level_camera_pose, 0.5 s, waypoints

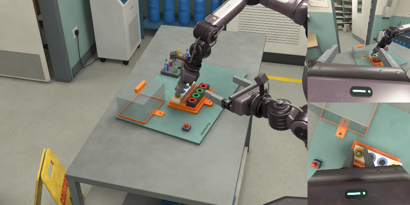R 52 1002 1457, -43 90 2, 3 -1 100, 25. L 171 712 1045, -63 7 78, 78 3 63, 110. Base. Camera 1087, -3 59 81, 100 5 0
R513751614457590502503499600025 L543678511437507578578503563110 B500500500

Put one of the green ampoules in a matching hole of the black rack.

R513733624457590505511499599025
